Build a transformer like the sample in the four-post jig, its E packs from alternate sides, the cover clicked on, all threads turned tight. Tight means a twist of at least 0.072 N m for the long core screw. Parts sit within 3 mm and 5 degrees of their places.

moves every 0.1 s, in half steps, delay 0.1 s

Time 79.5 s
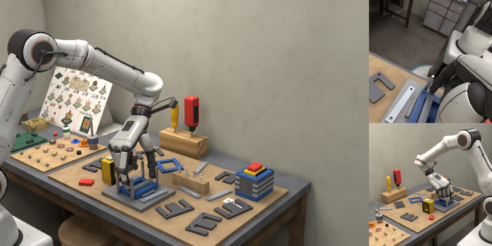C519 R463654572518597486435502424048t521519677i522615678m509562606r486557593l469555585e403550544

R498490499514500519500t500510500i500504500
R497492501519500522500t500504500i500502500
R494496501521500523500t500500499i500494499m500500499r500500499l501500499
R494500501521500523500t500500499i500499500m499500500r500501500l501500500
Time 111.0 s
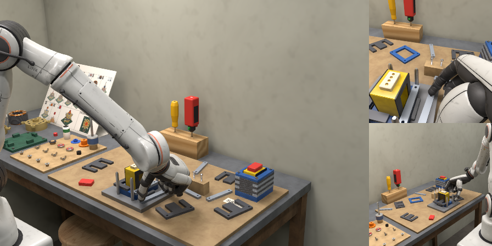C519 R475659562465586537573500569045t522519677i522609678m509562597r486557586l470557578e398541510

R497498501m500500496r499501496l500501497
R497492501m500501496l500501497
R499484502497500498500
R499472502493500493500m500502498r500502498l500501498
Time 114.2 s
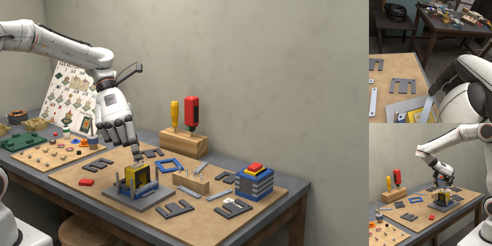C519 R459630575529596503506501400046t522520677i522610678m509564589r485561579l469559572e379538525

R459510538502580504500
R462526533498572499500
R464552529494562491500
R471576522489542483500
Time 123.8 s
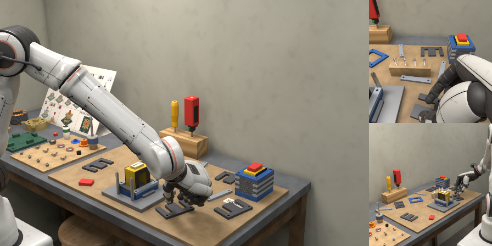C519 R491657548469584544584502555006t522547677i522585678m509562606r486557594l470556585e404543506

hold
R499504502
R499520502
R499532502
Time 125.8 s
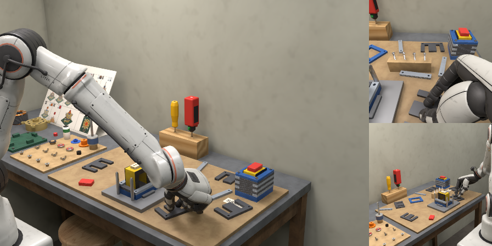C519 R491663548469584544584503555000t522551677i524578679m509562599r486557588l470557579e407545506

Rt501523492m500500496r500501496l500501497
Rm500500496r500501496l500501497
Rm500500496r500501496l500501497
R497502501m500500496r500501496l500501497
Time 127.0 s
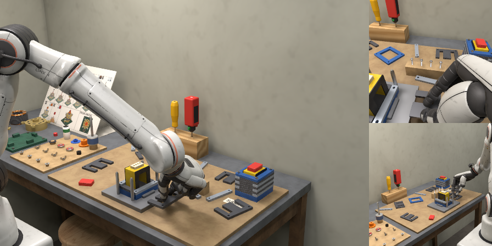C519 R484655555464586537574502567000t519552677i524578679m509564589r485560580l469559573e403543508

R469474533498480499500
R484488518500488500500
R493496507
hold
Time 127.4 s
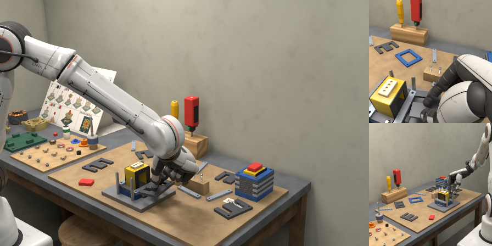C519 R478651561461587530565503576000t519552677i524578679m509564589r485560580l469559573e399541510

hold
hold
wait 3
R497498501
hold
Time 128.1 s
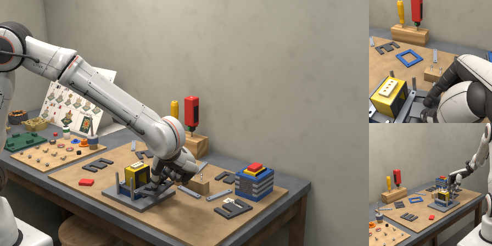C519 R478651561460586531565502576000t519552677i524578679m509564589r485560580l469559573e400541510

hold
R497498501500502500500
R491500506498518503500t504521493i502480492r500501499
R483502511498530506500t504520493i502481492
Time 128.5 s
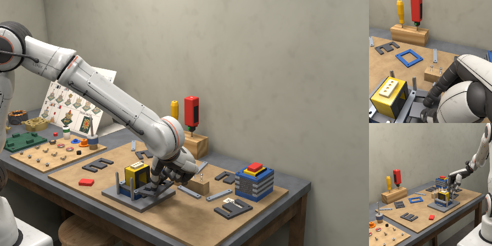C519 R478651561460586532566503575000t519552677i524578679m509564589r485560580l469559573e399541510

R481502511499524504500t504519494i502482493
R485502509i503482493
R488502511
R488502511t504518494i503483494
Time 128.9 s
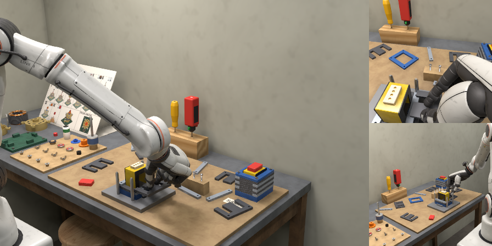C519 R475652564463585536576505565000t519552677i523579679m509564589r486561579l469559572e393539511

R484498513500500500500
R482498517
R480498520
R482498517
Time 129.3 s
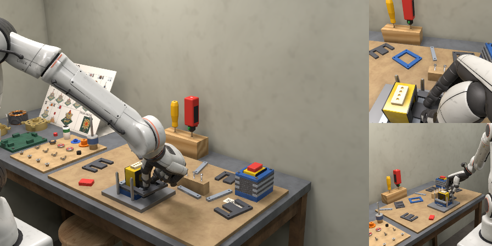C519 R471652566463585536576506565000t518551677i523578679m509564589r486561579l469559572e391538511

R485498512
R491500506
R495500504
hold
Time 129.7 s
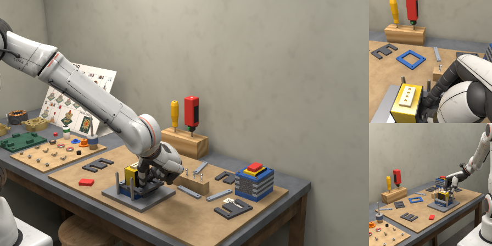C519 R469652569463585536576506565000t517551677i523578679m509564589r486561579l469559572e388538512

hold
hold
R500498500
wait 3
R500498500500500500500
hold
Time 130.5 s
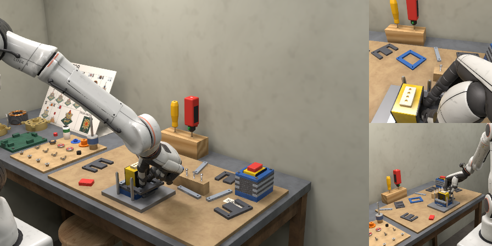C519 R469652569462585536575506565000t517551677i523578679m509564589r486561579l469559572e388538512

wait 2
Rt505518495i502485494
Rt505512496i501492496m500498504r500499502l501499502
Rt504501499i499503499m500495508r500497509l501497508
Rt504495500i499509500m500500510r500499509l501498508
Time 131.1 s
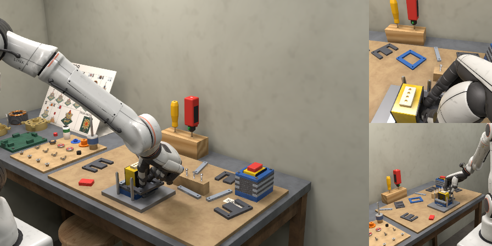C519 R469652569462585536575506566000t518551677i523579678m509561593r486559583l469558575e388538512

Rt504494500i499510500m500500507r500499506l500499505
R498500499r500500503l500500502
Rt501496500i499502500m500500503r500500503l500500502
Rt501497500m500500503r500500503l501500502
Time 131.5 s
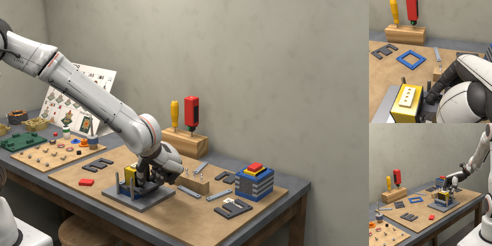C519 R469652569462585536575506565007t521546676i522588678m509562601r486558590l469557581e388538512

R497498501m499500503r500500503l501500502
R497492501m499500503r500499502
R502488497501498498500t502498501l500499501
R518490480508484495500r500499501l500499501
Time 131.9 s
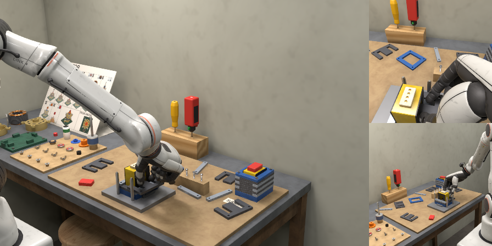C519 R469651569462585536575506566009t520544676i522588678m509562604r486558593l470556583e388538512

R530498465513472494500t501500500m500500501
R539506459509480497500t499502500i501500500l501500501
R533512467
R519520481m499500500
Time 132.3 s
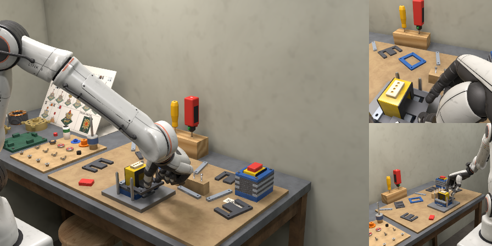C519 R476652561461585536566499575009t522545677i523588678m509562606r486557594l470556585e399541510

R503524495
R492516505
R487506508
R486498510
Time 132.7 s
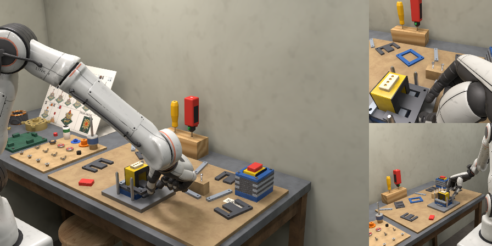C519 R476655561460584536566499575009t521545677i523588678m508562605r486557594l470556585e402542510

R489498510
R491498506
Ri499500500
hold
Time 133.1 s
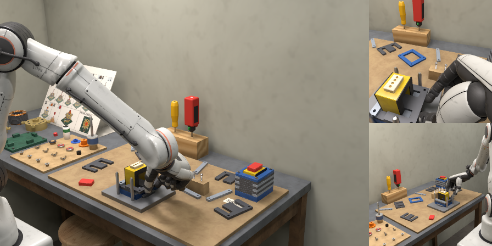C519 R474655563461585536566499575008t521545677i523588678m508562605r486557594l470556585e400541510

hold
R505498496t500498500i500502500m499500500
R507494493i501502500
R503486495497500498500m499500500
R500474500493500493500t500498500i500503500m499500500
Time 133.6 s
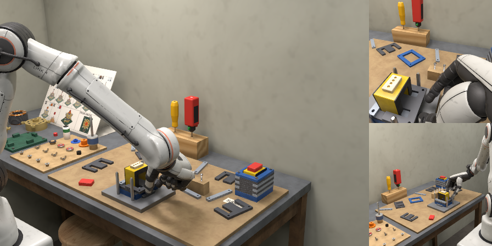C519 R475655562461585536566499575011t521543677i524588678m507562606r486557594l470556585e400542510

R496446507488498485500t500493500i500509500m498500500
R491420518483496479500t500488499i500514500
R484416547479492477500t500484500i500517501
R478426581483484479500t500483500i500517500
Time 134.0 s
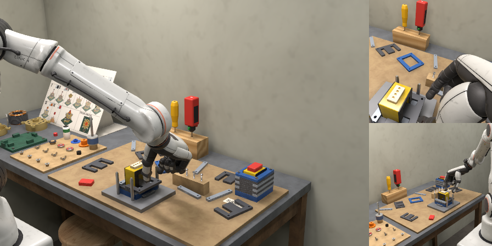C519 R475642564471592526565499576026t521534676i525599678m506562606r486557594l470556585e389538511

R473456611488478485500t500485500i500514500m499500500
R468480630494474491500
R467496636498472496500
R467498636501474498500m501500500
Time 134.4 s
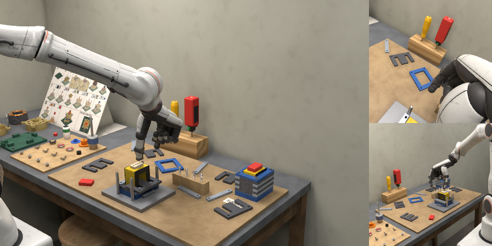C519 R469635588476596513551501586051t521517677i525616678m505562606r486557594l470556585e381537514

R465500637502474497500
R468500634503474495500i499500500m501500500
R468500634502474497500i498500500m501500500
R465502637502474497500m501500500
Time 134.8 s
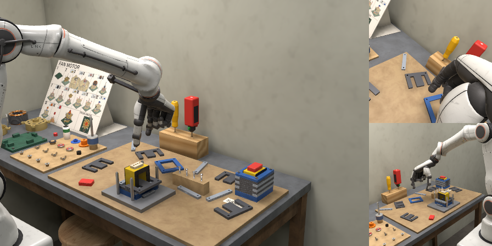C519 R461634621477597506530501595052t521516676i524616678m506562606r486557594l470556585e392540526

R464508639502474497500m502500500
R467516636504474498500i499500500
R470538626506474506500
R475560615506478513500i499500500m501500500
